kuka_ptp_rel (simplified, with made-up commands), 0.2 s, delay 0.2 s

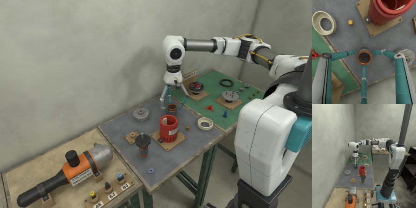R joints 87 37 -79 100 -96 97 -152, 510 -82 57, 0 0 -100, 83 56 0, 64, tips 0 -38 199, 33 19 199, -33 19 199. Torso joints 272. Camera -57 424 662, 64 -46 -61, -60 -80 -2

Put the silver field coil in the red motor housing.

PTP_REL {A1 0.00, A2 -0.02, A3 -0.01, A4 -0.05, A5 0.00, A6 0.00, A7 -0.03}
GRIP(31.3)
SET_thumb({thumb_x 0.0, thumb_y -0.3, thumb_z -1.3})
SET_index({index_x -1.3, index_y -1.0, index_z -1.3})
SET_middle({middle_x 1.6, middle_y -0.6, middle_z -1.2})
